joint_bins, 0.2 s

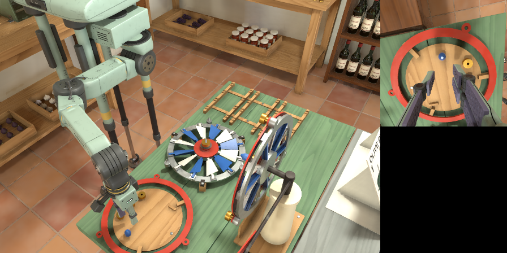R joints 90 100 -89 72 -80 94 85, 593 -494 87, 0 1 -100, -97 23 0, 34. Torso joints 617. Base. Camera 1052 -776 907, -44 58 -69, 82 56 -5

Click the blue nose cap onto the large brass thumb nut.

125 122 123 116 124 124 118 73 128 128 128 128
